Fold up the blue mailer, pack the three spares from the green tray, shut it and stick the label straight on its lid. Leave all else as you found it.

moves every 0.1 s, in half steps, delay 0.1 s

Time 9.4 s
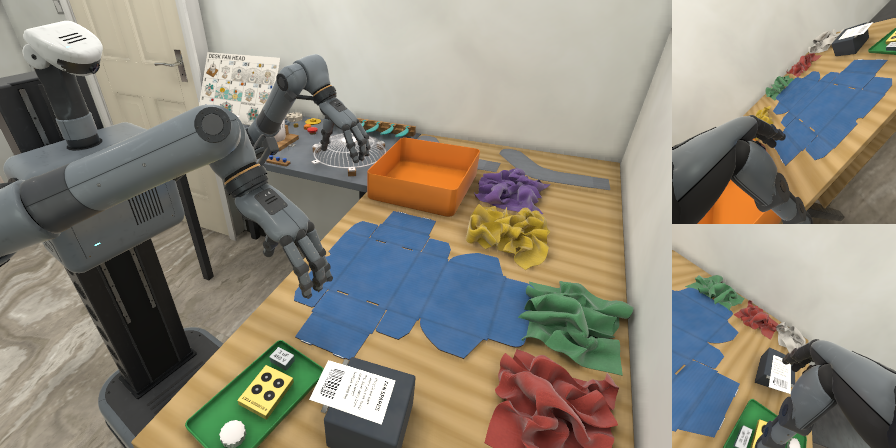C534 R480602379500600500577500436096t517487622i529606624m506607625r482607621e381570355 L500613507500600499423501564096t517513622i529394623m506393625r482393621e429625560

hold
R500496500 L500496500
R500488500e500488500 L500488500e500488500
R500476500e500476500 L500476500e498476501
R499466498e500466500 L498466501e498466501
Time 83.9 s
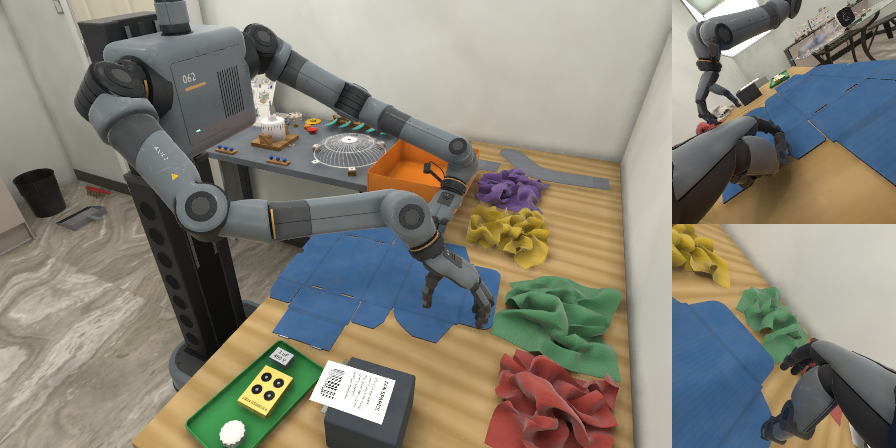C534 R549642394497600491596501473073t517504624i528591625m506597624r483596621e440594406 L552661467480597490548519586000t535423595i529390621m506460565r487462559e511590540

R412496568500494479500t500507500i500495500m500488500r501488500
R412496568500494479500i500495500m500490500r500495500 Li498524505
R413496566499494482500i500497500m500495500r500495500
R413498566499494482500t500501500i500499500m500501500
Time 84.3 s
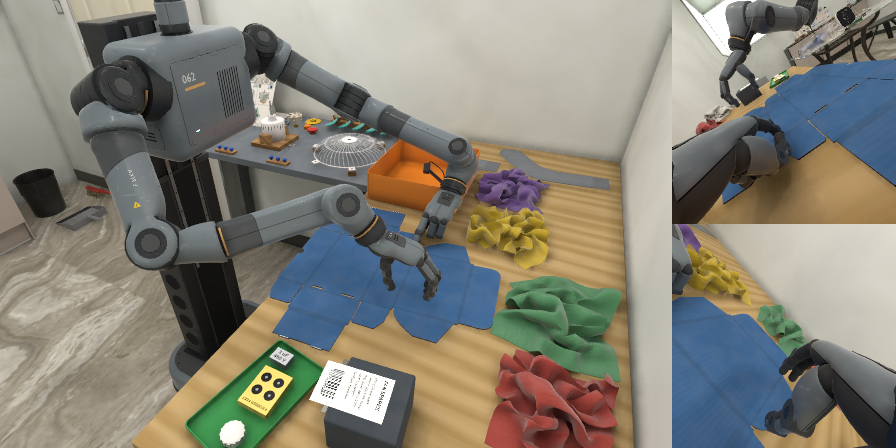C534 R530641408513599491596485477054t517512623i527583625m506583624r484584621e415608402 L552661467480597490548519586000t535423595i530390620m506460565r487462559e511590540

R416498567500492479500t500508500i500496500m500499500e394528515
R414498568500492479500t500501500i500499500m500499500e391520518
R414498568499494482500t500499500m500497500e394516528
R411498567499494482500e390510537 Li497525506
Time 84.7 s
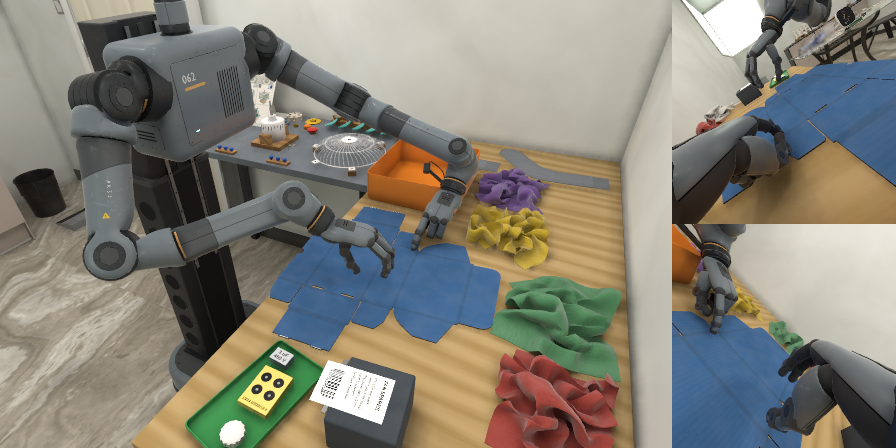C534 R511640423528596491594471482049t517516623i527580625m506582625r484582621e392615406 L552661467480597490548519586000t535423595i530390620m506460565r487462559e511590540

R414498568498492480500e387502543
R414498568500492479500e386494551
R414498568500494479500t500499500e385486561
R413500566498494480500
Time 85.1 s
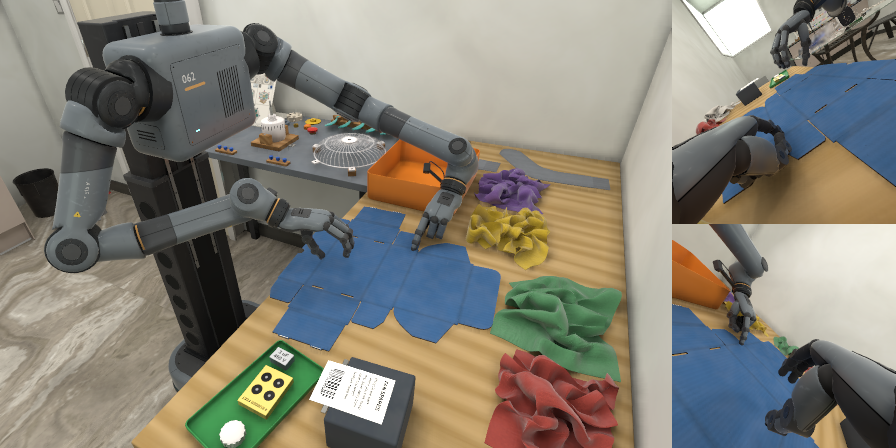C534 R492638437543590492589456487051t517513623i527581625m506581625r484582621e368615415 L553661467480597490548519586000t535423595i530390621m506460565r487462559e511590540

R415498565498492480500
R422500561498494480500e393454597
R438506550500494484500e417456591
R454512541500494488500e443460575
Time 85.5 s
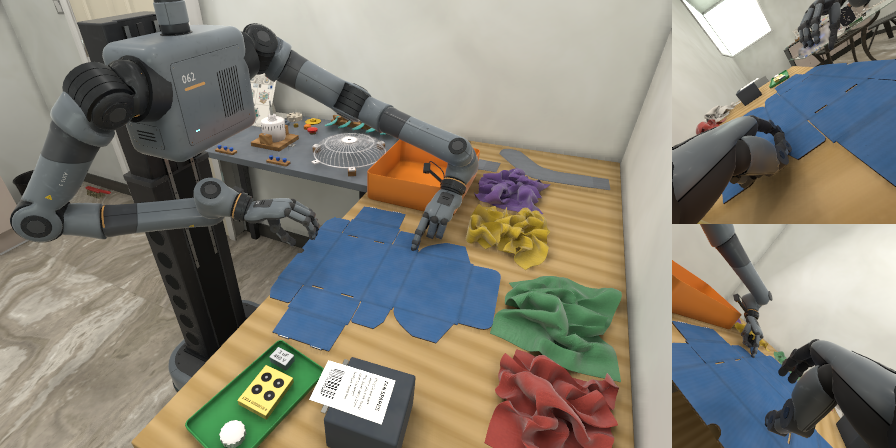C534 R474637450556582493582443491052t517513623i527581625m506581625r484582621e344608433 L552661467480597490548519586000t535423595i529390621m506460565r487462559e511590540

R466526530501496493500e465470533
R485554518501496497500e498492471
R500574504e524512432
R511578496e538522432 L500528512
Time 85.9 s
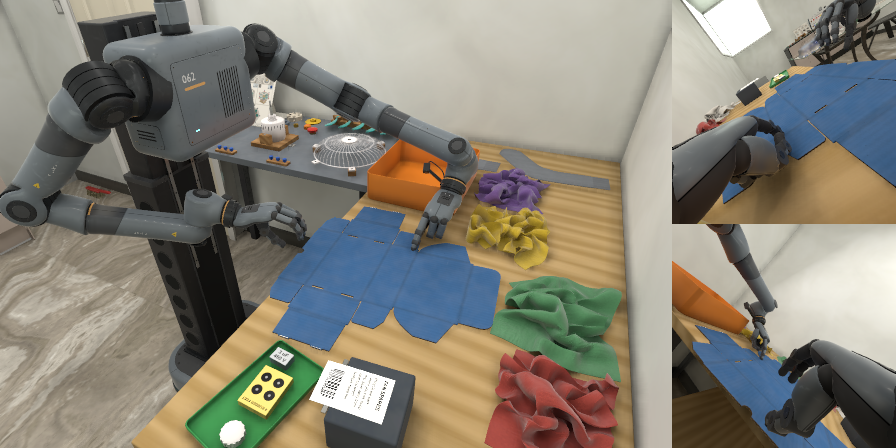C534 R469645455561579494579439493052t517513623i527581625m506581625r484582621e336602439 L552661467480597490548519586000t535423595i529390621m506460565r487462559e511590540

R512568493500500500500e535520451 Li498524505
R510538497
hold
hold
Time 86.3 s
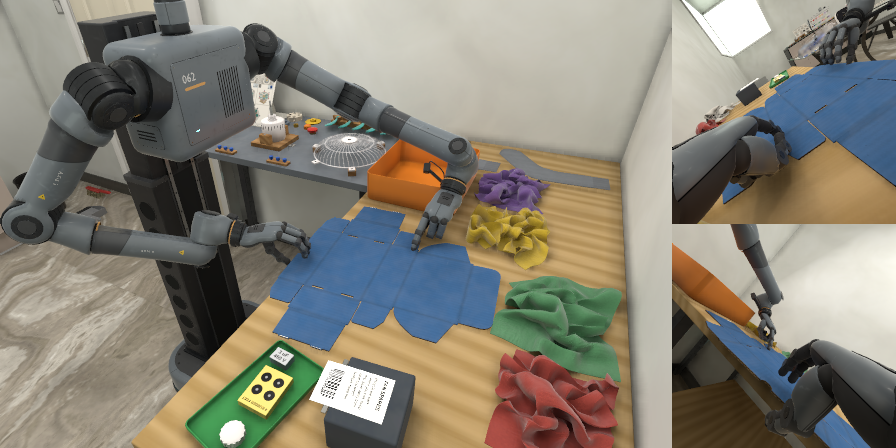C534 R470656454561579494579439493052t517513623i527581625m506581625r484582621e343606429 L552661467480597490548519586000t535423595i529390621m506460565r487462559e511590540

hold
R520500491 Li498523504
R534500484
R536492483
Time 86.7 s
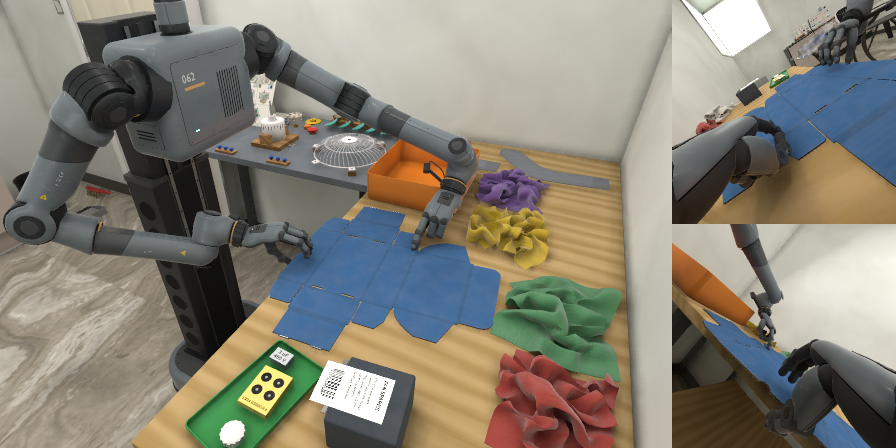C534 R473656453561579495579439493052t517513623i527581625m506581625r484582621e344607429 L552661467480597490548519586000t535423595i529391621m506460565r487462559e511590540

R527480487
R518466495
R513454495
R516440496e489500568
